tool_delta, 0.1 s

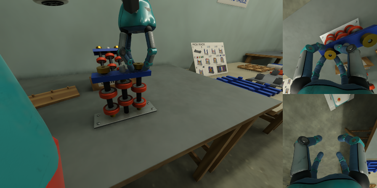R 399 -2 -88, 0 100 0, 42 0 91, 57, tips 0 -35 123, 35 0 123, 0 35 123, -35 0 123. L -7 59 260, 3 100 -2, -74 1 -67, 33, tips 0 24 123, 24 0 123, 0 -23 122, -23 0 123. Base. Head 44 30. Camera 216, 0 50 87, 100 0 0

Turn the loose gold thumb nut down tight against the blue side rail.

R500500500500500500501t500500500i500500500m500500500r500500500 L501500499500500445501t500500500i501500500m500498500r498500500 B500500500
